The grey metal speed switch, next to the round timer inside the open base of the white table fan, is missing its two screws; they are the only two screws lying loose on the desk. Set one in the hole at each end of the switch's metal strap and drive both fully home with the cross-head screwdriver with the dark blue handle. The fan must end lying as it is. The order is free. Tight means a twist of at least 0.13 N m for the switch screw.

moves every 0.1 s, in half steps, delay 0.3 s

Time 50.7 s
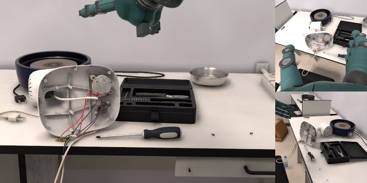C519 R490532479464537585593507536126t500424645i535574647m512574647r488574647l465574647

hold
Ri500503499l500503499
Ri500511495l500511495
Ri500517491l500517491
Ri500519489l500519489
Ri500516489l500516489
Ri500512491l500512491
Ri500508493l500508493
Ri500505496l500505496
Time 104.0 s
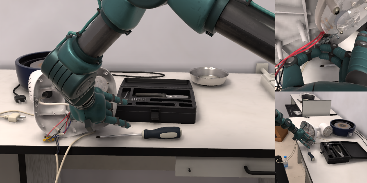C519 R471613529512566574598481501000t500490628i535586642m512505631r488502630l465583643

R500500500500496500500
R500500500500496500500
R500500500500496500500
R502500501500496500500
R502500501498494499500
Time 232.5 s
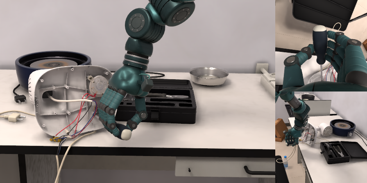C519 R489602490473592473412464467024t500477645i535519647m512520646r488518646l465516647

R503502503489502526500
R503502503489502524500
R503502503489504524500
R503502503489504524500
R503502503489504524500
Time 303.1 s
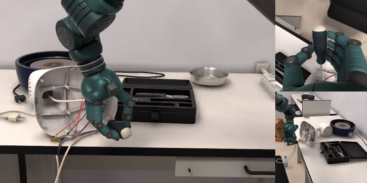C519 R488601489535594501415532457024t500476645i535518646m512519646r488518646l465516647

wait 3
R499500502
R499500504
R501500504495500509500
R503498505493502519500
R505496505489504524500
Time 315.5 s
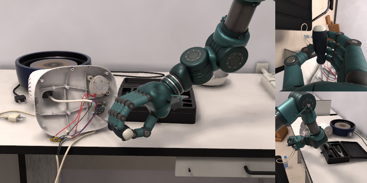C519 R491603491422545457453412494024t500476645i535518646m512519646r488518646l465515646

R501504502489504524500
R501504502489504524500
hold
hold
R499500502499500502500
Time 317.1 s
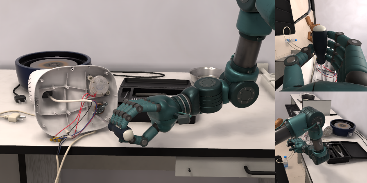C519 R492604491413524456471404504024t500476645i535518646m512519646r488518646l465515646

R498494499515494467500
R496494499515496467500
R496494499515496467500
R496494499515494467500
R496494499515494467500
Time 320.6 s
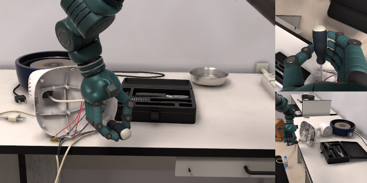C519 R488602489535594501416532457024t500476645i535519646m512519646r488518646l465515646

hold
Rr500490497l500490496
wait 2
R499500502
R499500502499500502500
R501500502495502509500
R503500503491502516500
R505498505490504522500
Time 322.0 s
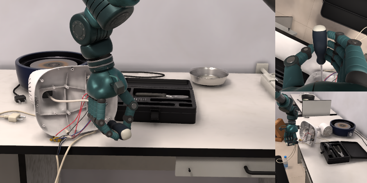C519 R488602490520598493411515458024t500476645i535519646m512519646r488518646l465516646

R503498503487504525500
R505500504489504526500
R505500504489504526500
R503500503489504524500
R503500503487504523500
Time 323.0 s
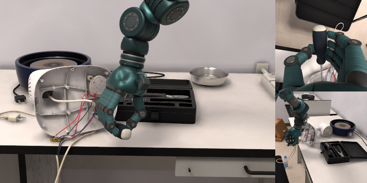C519 R489602491475593474412467466024t500476645i535519646m512519646r488518646l465516646

R503502503489504524500
R503502503489504526500
R503502503489504526500
R505502504489504526500i500488496l500491497
R503502503489502524500
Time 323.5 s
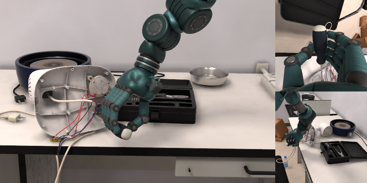C519 R490602491457584467419448473024t500476645i535519646m512519646r488518646l465516646

R503504503489502524500
R503504503489504524500
R503504503489504524500
R501502502489504524500
R503504503489504524500
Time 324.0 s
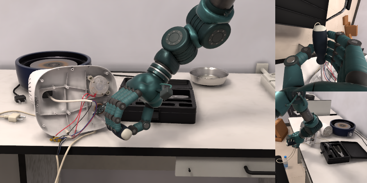C519 R490602491439569461431430481024t500476645i535519646m512519646r488518646l465516646

R503504503489504524500
R501504502489504524500
R501504502489504524500
R501506502489504524500
R503506503489504524500
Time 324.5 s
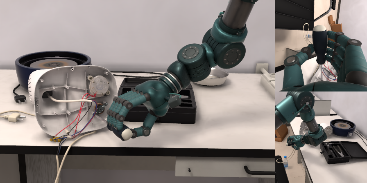C519 R491603491425551458447415491024t500476645i535519646m512519646r488518646l465516646

R501504502491504525500
R501504502491502525500
R501504502489502524500
R501504502493502517500
hold
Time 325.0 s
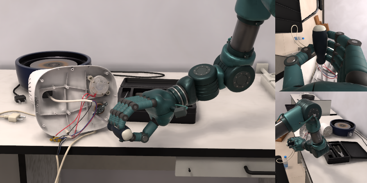C519 R491603491415530457466406501024t500476645i535519646m512519646r488518646l465515646

hold
R499500498500500500500
R501500496
R501500496
R501500496502500499500
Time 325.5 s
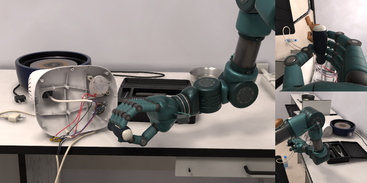C519 R491604491412521457475403505024t500476645i535519646m512519646r488518646l465516646

R499498498506498487500
R498496499511496476500
R498494499515494469500
R498494499515494467500
R496494499515494467500
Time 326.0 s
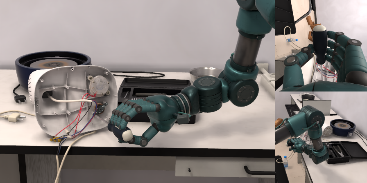C519 R491603491414527457469405503024t500476645i535519646m512519646r488518646l465516646

R496494499515494467500
R496494499515494467500
R496494499515494467500
R496496499515496467500
R496496499517496467500
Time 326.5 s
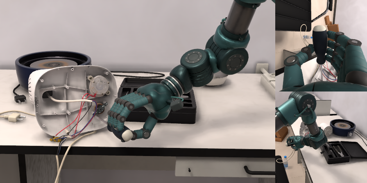C519 R491603490430558458441420487024t500476645i535519646m512519646r488518646l465516646

R496496499515494467500
R494496498515494467500
R494496498515494467500
R494496498515494467500
R494496498515496467500
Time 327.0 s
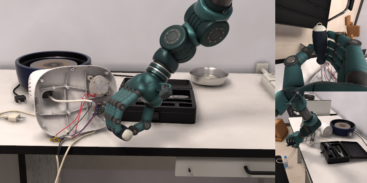C519 R490602490450579464423441476024t500476645i535519646m512519646r488518646l465516646

R494496498517496467500
R495498496517494467500
R495500496515494467500
R495500496515494467500
R493500496515494467500
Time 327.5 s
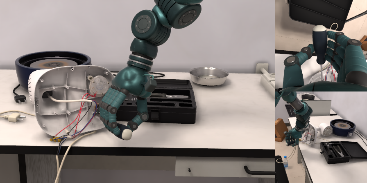C519 R489602490477594475411469466024t500476645i535519646m512519646r488518646l465516646

R492500498515494467500
R494500498515494467500
R495500496515494467500
R495502496517494467500
R495504496515494467500
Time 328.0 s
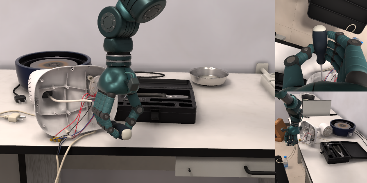C519 R489602490510599488409504459024t500476645i535519646m512519646r488518646l465516646

R495502496515496469500
R497502497510496480500
hold
hold
hold
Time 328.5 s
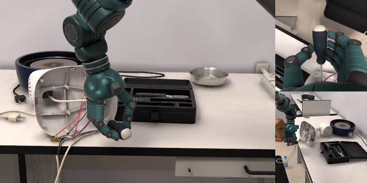C519 R488602489534594500415530457024t500476645i535519646m512519646r488518646l465516646

R499500502
R499498502
R499498502
R499498504
Rm500485494l500492498
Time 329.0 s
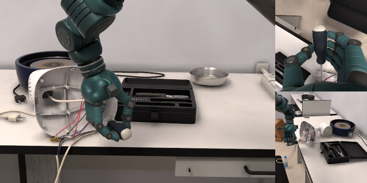C519 R488602489535594501416532457024t500476645i535519646m512519646r488518646l465516646

R499500502
hold
hold
R499500502
R499500504
hold
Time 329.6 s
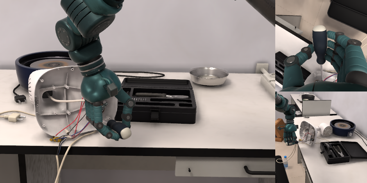C519 R488602490535594501416532457024t500476645i535519646m512519646r488518646l465516647

hold
R499500504498502506500
R499500504495502511500
R501498504494502513500
R503498505494502515500
R503500505491502516500
R503500505491504518500
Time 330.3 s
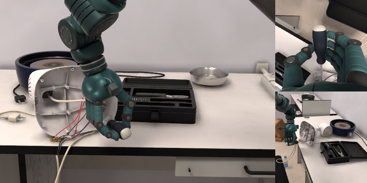C519 R488602490530595498414527457024t500476645i535519646m512519646r488518646l465516647

R501500504490504522500
R503498505489504524500
R505498505489504526500
R503500505489504526500
R503500505487504525500
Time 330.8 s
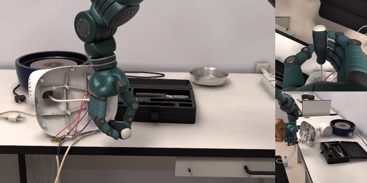C519 R488602490514599490410509458024t500477645i535519646m512519646r488518646l465516647

R503498505487504525500
R503498505487504525500
R503500505489504526500
R503500503489504524500
R505500505487504525500
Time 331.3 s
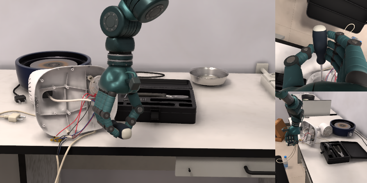C519 R489602491494598481409487461024t500477645i535519646m512519646r488518646l465516647

R503502505487504525500
R505502505489504526500
R503502503489504526500
R505502504487504523500
R503502505487504523500
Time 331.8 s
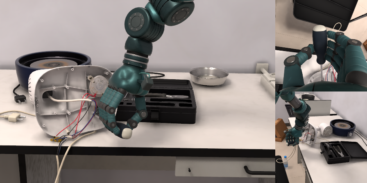C519 R489602491473592473413465467024t500477645i535519646m512519646r488518646l465516647

R503502503489504526500
R503502503489504526500
R503502505489504526500
R503502503489504526500
R503504503487504525500
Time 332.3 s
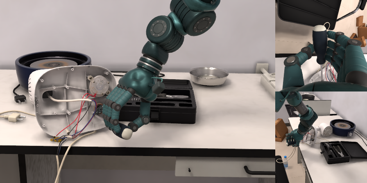C519 R490602491454582466421444474024t500477645i535519646m512519646r488518646l465516647

R503502503487504525500
R503504503489504524500
R501502502489504524500l500491497
R501504502489504526500
R503504503489504526500
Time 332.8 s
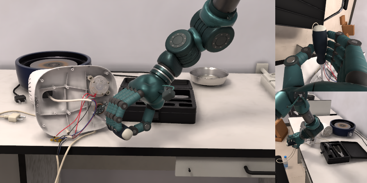C519 R490602491436566460434427483024t500477645i535519646m512519646r488518646l465516647

R503504503489504526500
R501504502489504526500
R501504502487504525500
R503504503489504526500
R501504502489504524500
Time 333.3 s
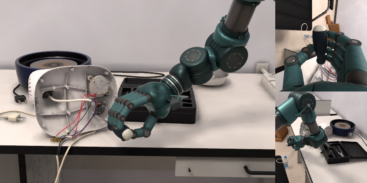C519 R491603491422545457453412494024t500477645i535519646m512519646r488518646l465516647

R501504502489504524500
R501504502489504524500
R501504502493502517500
R499502502496500507500
hold
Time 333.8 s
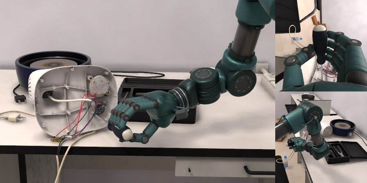C519 R491603491414526457470405503024t500477645i535519646m512519646r488518646l465516647

hold
R500500500
R501498496
hold
hold
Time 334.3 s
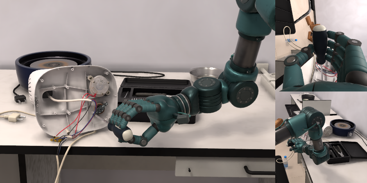C519 R491604491412521457474404505024t500477645i535519646m512519646r488518646l465516647

R501498498505498489500
R499496498511496474500
R496492499515494469500
R496494499515494467500
R498494499515494467500
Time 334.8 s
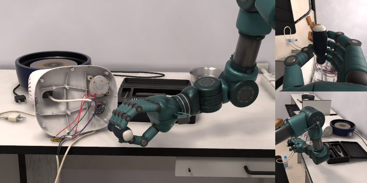C519 R491603491415530456466406501024t500476645i535519646m512519646r488518646l465516647

R498494499515494467500
R496494499515494467500
R494494498517494467500
R496494501517496467500
R496494499515496467500
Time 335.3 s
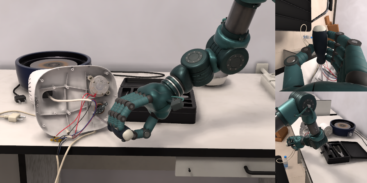C519 R491603491428556458443418489024t500476645i535519646m512519646r488518646l465516647

R496496499515494467500
R494496498515494467500
R494496498515494467500
R495496496515494467500
R494496498515496467500
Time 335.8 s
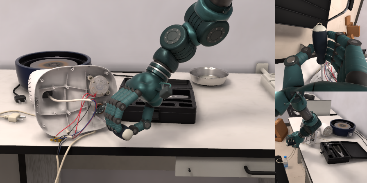C519 R490602491450579464424440475024t500476645i535519646m512519646r488518646l465516647

R494496498515496467500
R495498496515494467500
R495498496515494467500
R492498498517494467500
R492500498517494467500
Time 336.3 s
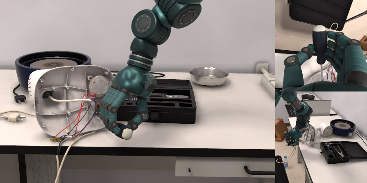C519 R490602490480595475411472465024t500476645i535519646m512519646r488518646l465516647

R493502496515494467500
R495500496515494467500
R495500496515494469500
R494502498515494467500
R494504498515494467500m500486494l500490496
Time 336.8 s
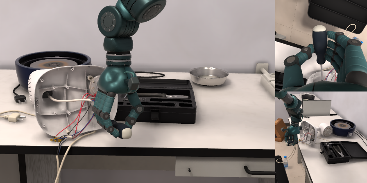C519 R489602490507599487409501459024t500477645i535519646m512519646r488518646l465516647

R493502496515494469500
R495502496510496480500
R499502498505498491500
hold
hold
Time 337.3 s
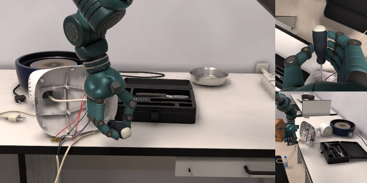C519 R488601489533594500415530457024t500477645i535519646m512519645r488518646l465516647

hold
R499498502
hold
R499498502
hold
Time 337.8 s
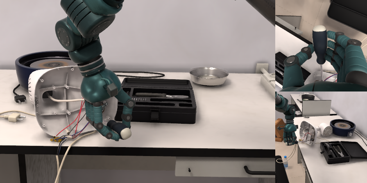C519 R488602489535593501416532457024t500477645i535519646m512519645r488518646l465516647

R499500502
R499500502
hold
hold
R499500502
R499500504
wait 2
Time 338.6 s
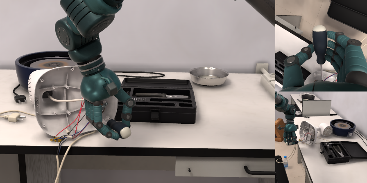C519 R488601490535593501416532457024t500477645i535519646m512519645r488518646l465516647

R499500504498502506500
R501498504497502512500
R503498505494502515500
R501498504494502515500
R501500504493504517500
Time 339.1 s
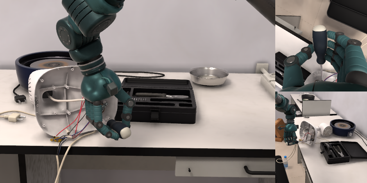C519 R488601490531595499414528457024t500477645i535519646m512519645r488518646l465516647

R503498505493504519500
R503498505490504522500
R503498505489504524500
R503498505489504526500
R503500505489504526500
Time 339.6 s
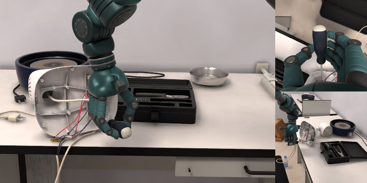C519 R488602490518598492410513458024t500477645i535519646m512520645r488518646l465516647

R503500505489504526500
R503498505489504526500
R503498505487506525500
R503500505487506525500
R505500505489504526500
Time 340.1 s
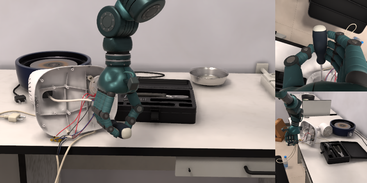C519 R489601491497598483409490460024t500477645i535519646m512520645r488518646l465516646

R505500505489504526500
R503500503489504526500
R503502503489504526500
R503502505489504526500
R505502505487504525500
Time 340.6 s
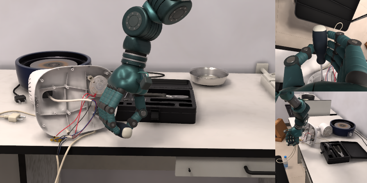C519 R489601491476593474412467466024t500477645i535519646m512520645r488518646l465516646

R503500505489504526500
R503502503489504526500
R503502503489504526500
R503502505489504526500
R503502505489504524500
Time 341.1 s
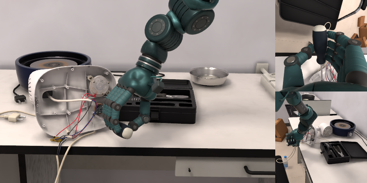C519 R490602491454582465421444474024t500477645i535519646m512520645r488518646l465516646

R503504503489504524500
R503502503489504526500
R503502503487504525500
R501502502489504526500
R501504502489504526500
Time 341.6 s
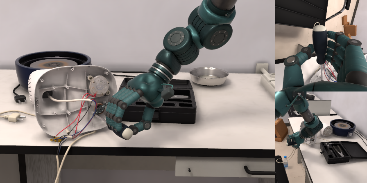C519 R491602491437566460434427483024t500477645i535519646m512520645r488518646l465516646

R503504503489506526500
R501504502489504526500
R501504502489504526500
R501504502489504524500m500486495r500489496
R503504503489504524500
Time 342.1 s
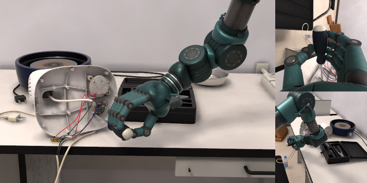C519 R491603492424549457449414491024t500477645i535519646m512520645r488518646l465516646

R501504502489504526500
R501504502489504526500
R501504502489504524500
R501502502491502516500
R499500502496502507500
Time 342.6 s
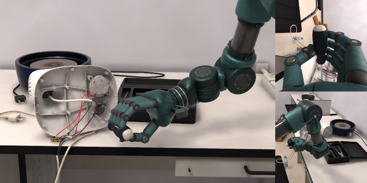C519 R491604492414526456470405502024t500477645i535519646m512520645r488518646l465516646

R499500502
hold
hold
hold
R500500500
R501498498
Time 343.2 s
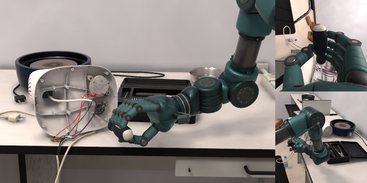C519 R491604492412521457474403505024t500477645i535519646m512520645r488518646l465516646

R503498497
R503498497501500498500
R501498498506498487500
R496496499511494476500
R496494499514494471500
R498492499515494467500
